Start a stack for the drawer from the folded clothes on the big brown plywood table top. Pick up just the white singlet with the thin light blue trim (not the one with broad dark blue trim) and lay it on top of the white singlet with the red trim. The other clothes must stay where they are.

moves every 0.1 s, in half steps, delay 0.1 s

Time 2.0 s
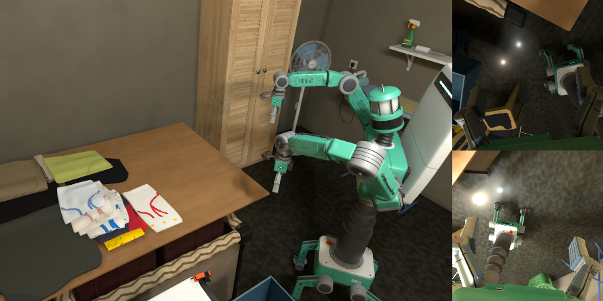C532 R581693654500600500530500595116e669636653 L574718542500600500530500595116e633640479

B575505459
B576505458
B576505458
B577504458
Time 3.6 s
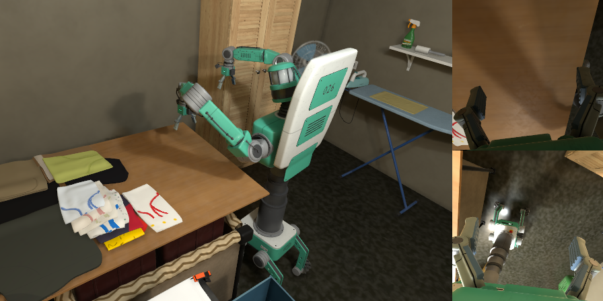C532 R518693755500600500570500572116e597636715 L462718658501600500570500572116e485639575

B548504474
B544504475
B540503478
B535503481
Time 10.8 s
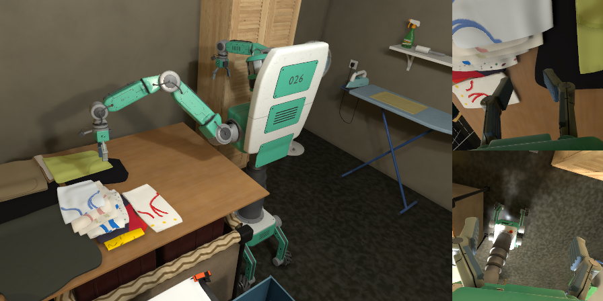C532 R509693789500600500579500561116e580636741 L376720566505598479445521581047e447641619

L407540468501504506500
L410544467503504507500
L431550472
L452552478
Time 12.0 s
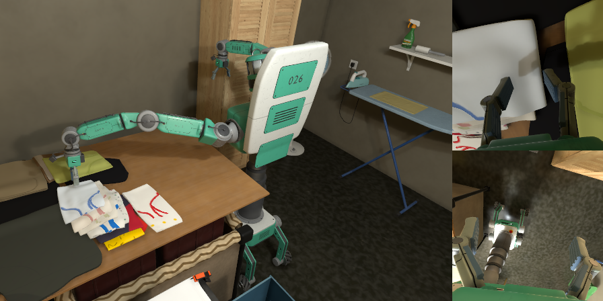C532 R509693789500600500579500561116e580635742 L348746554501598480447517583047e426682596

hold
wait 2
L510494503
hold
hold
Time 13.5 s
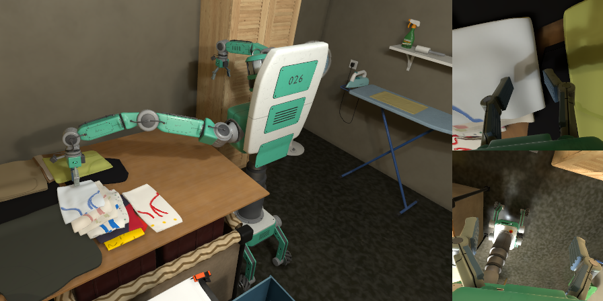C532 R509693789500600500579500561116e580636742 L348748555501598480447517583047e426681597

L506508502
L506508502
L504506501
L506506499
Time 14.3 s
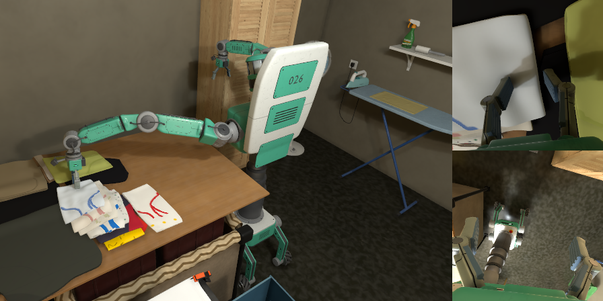C532 R509693789500600500579500561116e580636742 L347752555501598480447517583047e426684597

hold
L506496499
hold
hold
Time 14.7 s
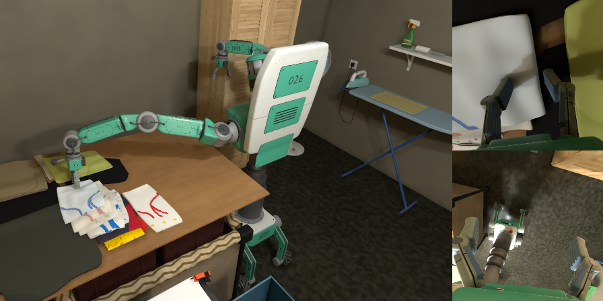C532 R509693789500600500579500561116e580636741 L347752555501598480447517583047e426684597

hold
L506498502500500500460
L506498502500500500460
L506498502500500500460
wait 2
L506496499500500503490
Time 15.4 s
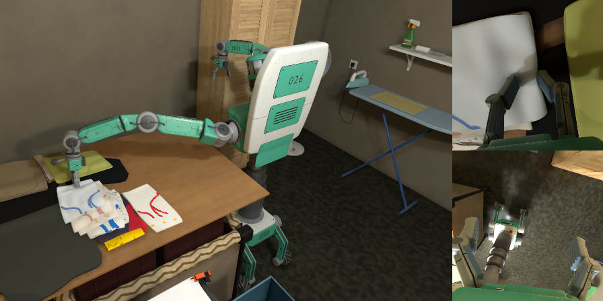C532 R509693789500600500579500561116e580636741 L347752555501598480447518583017e426684597

L506496499500500503495
L506494502500500500500
hold
hold
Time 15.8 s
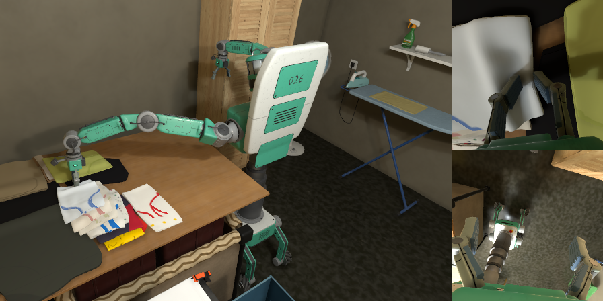C532 R509693789500600500579500561116e580636741 L347752555501598480447517583020e426683597

hold
hold
hold
hold
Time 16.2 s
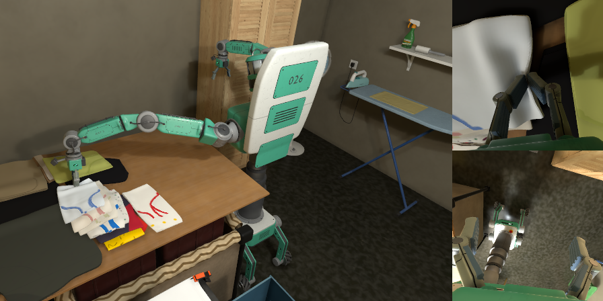C532 R509693789500600500579500561116e580636742 L347752555501598480447517583003e426683597

L506496499
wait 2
L510476493499500504500
L516450485499500509500
L523420475499502514500
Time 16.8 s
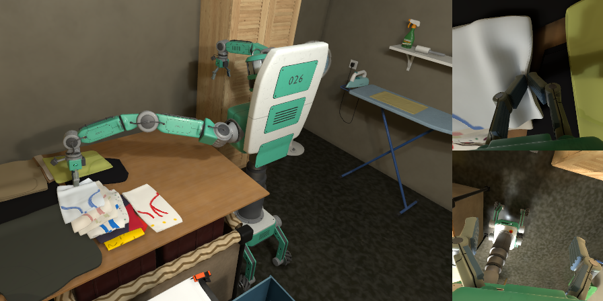C532 R509693789500600500579500561116e580636741 L348749554499598480446516583003e427677598

L527400466498502516500
L531390461498502516500
L534392460498502516500
L535396459498502516500
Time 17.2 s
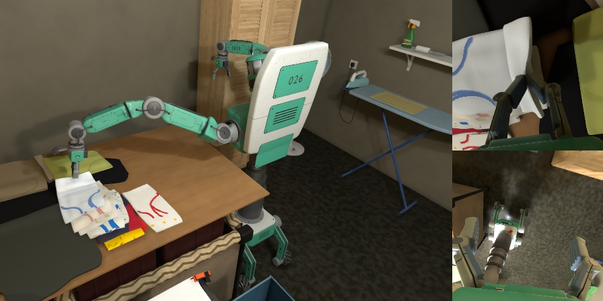C532 R509693789500600500579500561116e580636742 L352732548489597480446511583003e434662597

L539398459497502515500
L545400458497500510500
L550402458500500507500e530464499
L554406455501500506500e519476511
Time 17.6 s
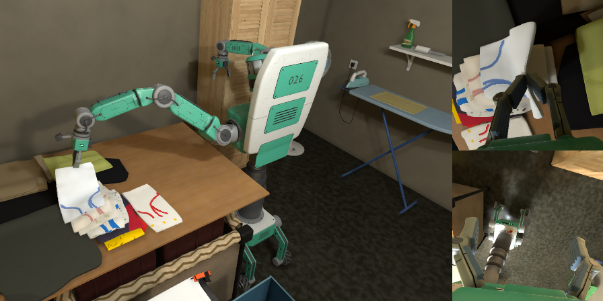C532 R509693789500600500579500561116e580636742 L360711539478595479446506584003e445647595

L558408458499500504500e513480517
L563414457499500504500e512482514
L570418457501500506500e513484512
L579430456e512486511
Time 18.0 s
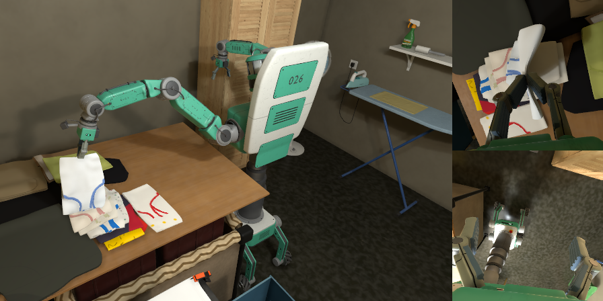C532 R509693789500600500579500561116e580636742 L372692530474594479446504584003e450640598

L587442455499500502500e510488510
L596456453500500497500e509492509
L603470453497500493500e508492503
L606486456497500490500e516486499
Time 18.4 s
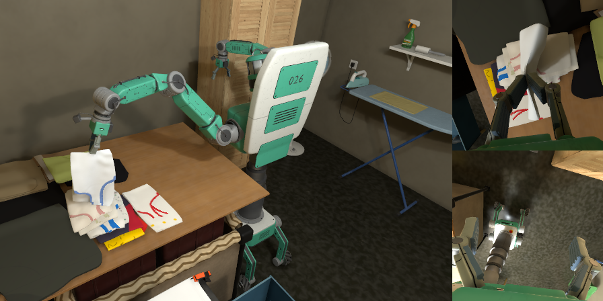C532 R509693789500600500579500561116e580636742 L390680520472594479446503584003e454636601

L609498458498500489500e524482495
L610506461500498490500e526482492
L610508461499498492500e527484490
L610510461497500490500e525486489
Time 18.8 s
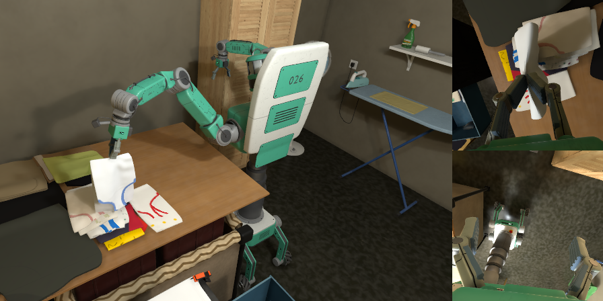C532 R509693789500600500579500561116e580636742 L415679511479595478446507584003e462630600

L610508461498500489500e525488486
L610508461498500489500e526488482
L609508463497500490500e527488480
L605508465499500492500e522492479
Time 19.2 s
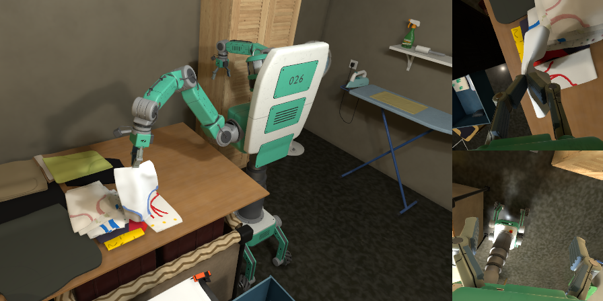C532 R509693789500600500579500561116e580636742 L435682504484596477447511584003e467627598

L599508466499500492500e511500478
L584508469499500492500e497508480
L570506474497500493500e486512485
L557504479497500493500e482512487
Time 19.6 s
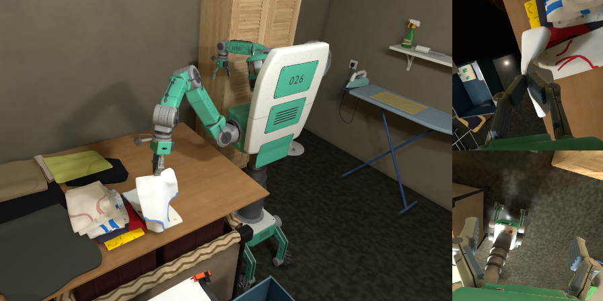C532 R509693789500600500579500561116e580636742 L455684497489597477448515584003e471626594

L546502484e484512488
L533500489500498497500e487510491
L520498492e490508493
hold
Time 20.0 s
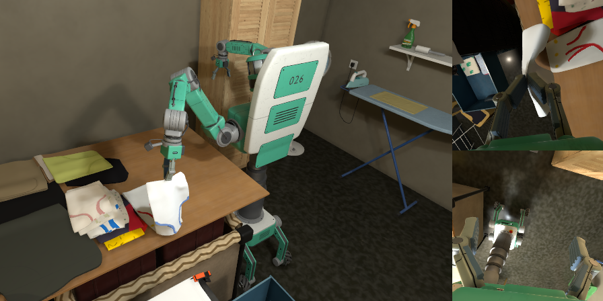C532 R509693789500600500579500561116e580636742 L465685493492597476448517584003e469628591

L506498499
hold
hold
hold
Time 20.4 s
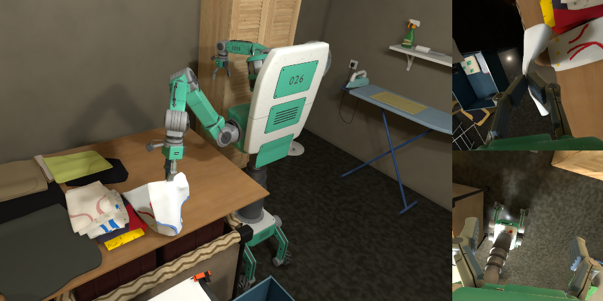C532 R509693789500600500579500561116e580636742 L466685493493597476448517584003e469628591

hold
L501496498
hold
hold
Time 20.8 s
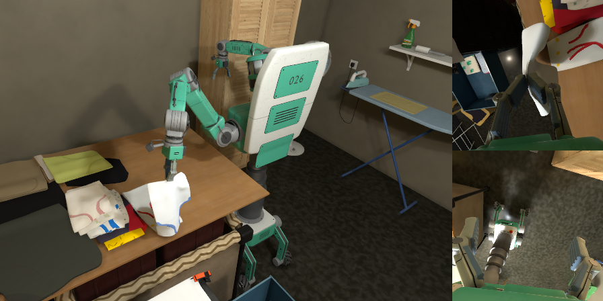C532 R509693789500600500579500561116e580636742 L466685493492597476448517584003e469628591

L503498500
hold
hold
hold
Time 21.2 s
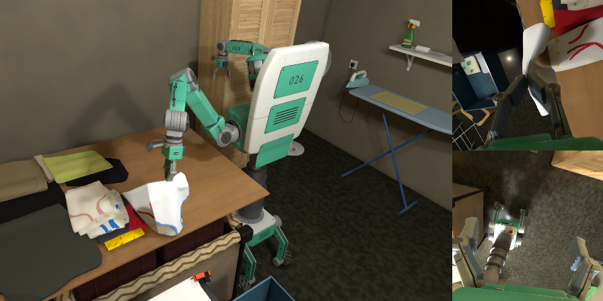C532 R509693789500600500579500561116e580636742 L465685493492597476448517584003e469628590

hold
hold
hold
L491508513501500498500
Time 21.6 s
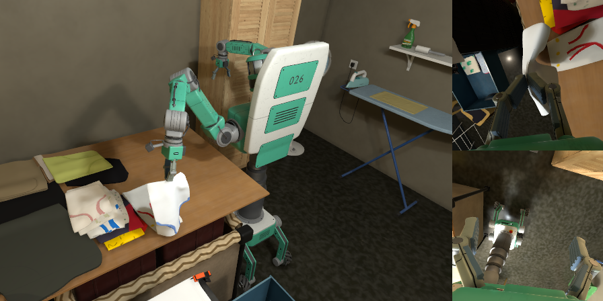C532 R509693789500600500579500561116e580636742 L465685493492597476448517584003e469628590

L475520531
L458532551501498496500e454516546
L446542565501498496500e446522557
L441550571504498495500e448524558
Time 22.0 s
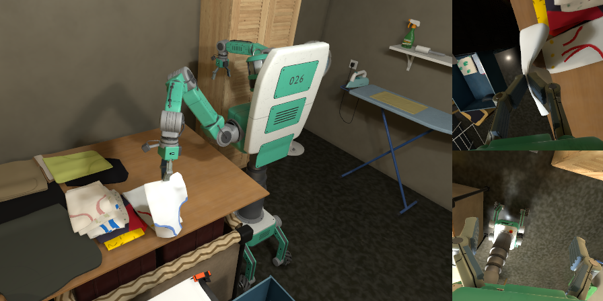C532 R509693789500600500579500561116e580636742 L460689499494597476448518584003e464630596

L444552571504498495500e455524559
L448554568499494494500e456530564
L448556568494492495500e454536570
L450558570494492495500e456540574
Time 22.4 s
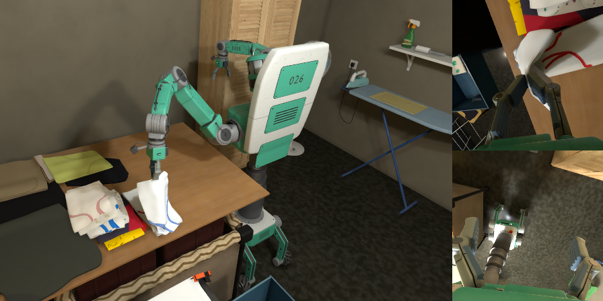C532 R509693789500600500579500561116e580636742 L447701513499597476446520582003e454635610

L452560569492492494500e457546573
L456564567492492494500e461550571
L457566566492492494500e465552569
L461564561492492494500e469556564
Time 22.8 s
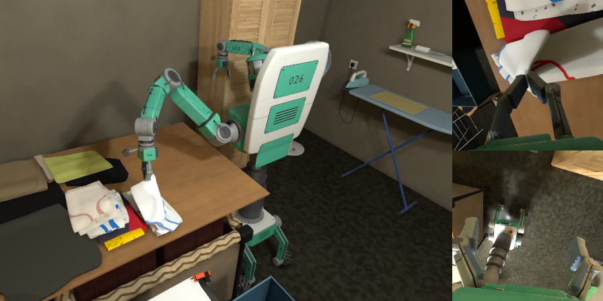C532 R509693789500600500579500561116e580636742 L436715528505595470443527577003e445644626

L463564557492494494500e472558559
L468564554494494495500e475558556
L468564554494494495500e478562554
L470564552492494494500e481566553
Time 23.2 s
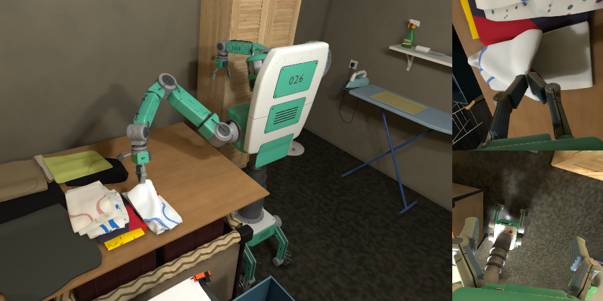C532 R509693789500600500579500561116e580636741 L427732542512593464440536571003e438659642

L471564550492494494500e484566550
L473556544e487554535
L475546534500498500528
L484534523
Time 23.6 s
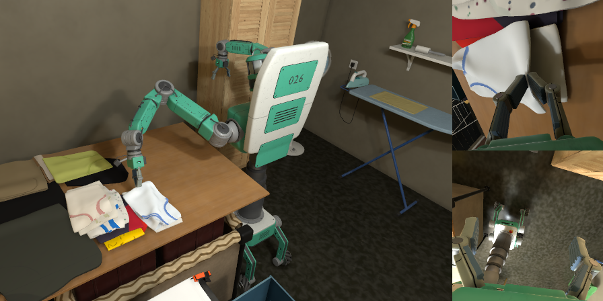C532 R509693789500600500579500561116e580636741 L421744551517590460439541568003e436668650

L489522515
L496510509
hold
L503496500500500500500
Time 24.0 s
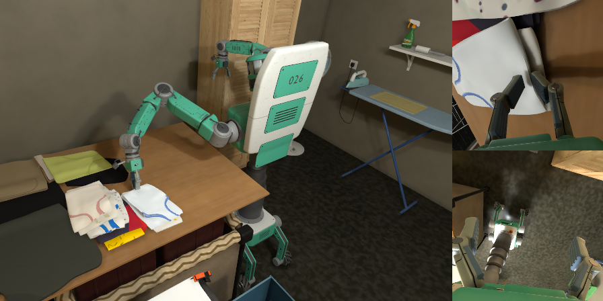C532 R509693789500600500579500561116e580635741 L418750555517590461439541568032e435672651

hold
hold
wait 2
L498474506
L495450511500500500540
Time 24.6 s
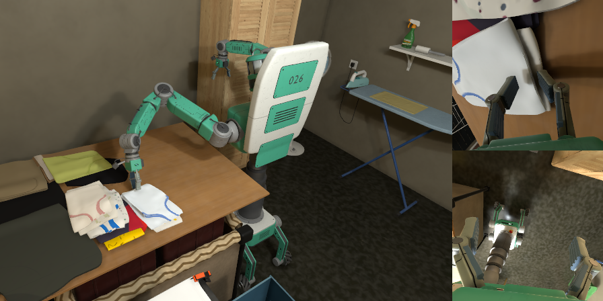C532 R509693789500600500579500561116e580636741 L418750555517590461439541567031e436671652

L498422516502500501540e520478520
L513406517506498502540e527464514
L539404511512498501540e532446503
L564410504516496502540e533436492
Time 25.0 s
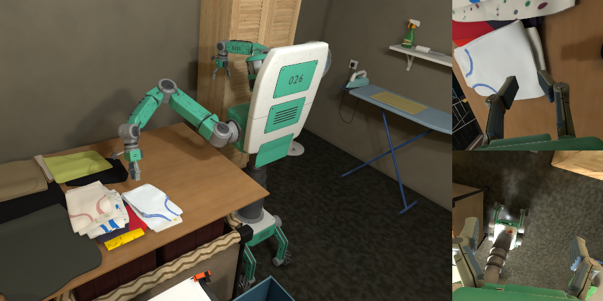C532 R509693789500600500579500561116e580636741 L417736558516591462438539568031e440666655

L577416499518496503540e537434487
L580418499518496503540e539436484
L580420499518496503540e540440482
L576422498516496502527e538446481
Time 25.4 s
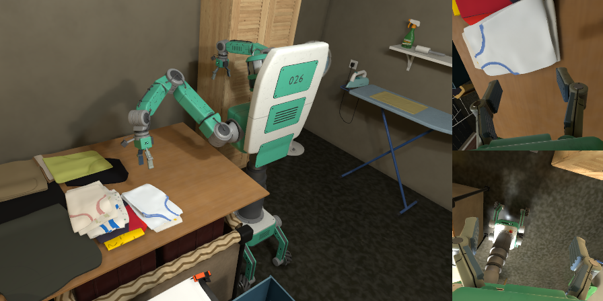C532 R509693789500600500579500561116e580636741 L431718559515595474436529571089e449651652

L563434499514498501500e532460483
L547452500510498500500
L526474499506500499500
hold
